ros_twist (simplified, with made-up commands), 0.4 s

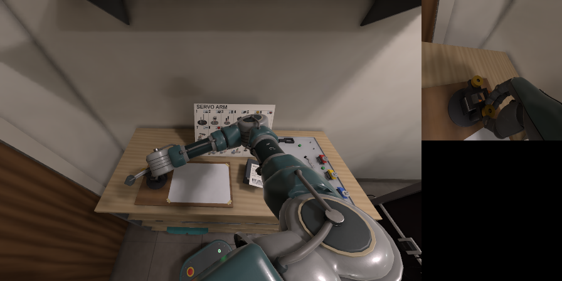R 503 19 121, 0 0 -100, 98 17 0, 17, tips 15 32 124, 24 64 125, 6 64 125, -10 41 63, -21 40 58. Base. Head -29 50. Camera 121 -40 702, 56 -31 -77, -49 -87 0

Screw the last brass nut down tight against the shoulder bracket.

twist: {linear: {x: 0.002, y: 0.002, z: -0.001}, angular: {x: 0.01, y: 0.01, z: -1.20}}
gripper: {position: 0.002}
thumb: {thumb_x: 0.000, thumb_y: 0.002, thumb_z: 0.000}
index: {index_x: 0.001, index_y: -0.008, index_z: -0.002}
middle: {middle_x: 0.001, middle_y: -0.007, middle_z: -0.001}
ring: {ring_x: 0.000, ring_y: 0.000, ring_z: -0.009}
little: {little_x: 0.001, little_y: 0.001, little_z: -0.006}
cmd_vel: {linear: {x: 0.000, y: 0.000}, angular: {z: 0.000}}
head: {pan: 0.00, tilt: 0.00}
